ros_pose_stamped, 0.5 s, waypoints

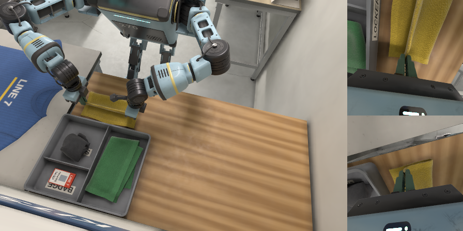R 531 -137 848, 1 0 -100, -100 2 -1, 4. L 535 102 847, -1 -19 -98, -100 1 0, 4. Base. Camera 933 344 1698, -46 -7 -89, -24 97 5
right_pose: {position: {x: 0.5312, y: -0.1370, z: 0.8476}, orientation: {x: -0.702, y: 0.712, z: -0.002, w: 0.004}}
right_gripper: {position: 0.0041}
left_pose: {position: {x: 0.5347, y: 0.1024, z: 0.8467}, orientation: {x: 0.700, y: -0.707, z: 0.066, w: 0.069}}
left_gripper: {position: 0.0042}
base: {forward: 0.0000, left: 0.0000, turn_left: 0.000}

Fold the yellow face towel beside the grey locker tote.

right_pose: {position: {x: 0.5547, y: -0.1348, z: 0.8307}, orientation: {x: -0.701, y: 0.713, z: -0.003, w: 0.002}}
right_gripper: {position: 0.0003}
left_pose: {position: {x: 0.5561, y: 0.1066, z: 0.8294}, orientation: {x: 0.700, y: -0.708, z: 0.064, w: 0.067}}
left_gripper: {position: 0.0000}
base: {forward: 0.0001, left: 0.0002, turn_left: 0.000}
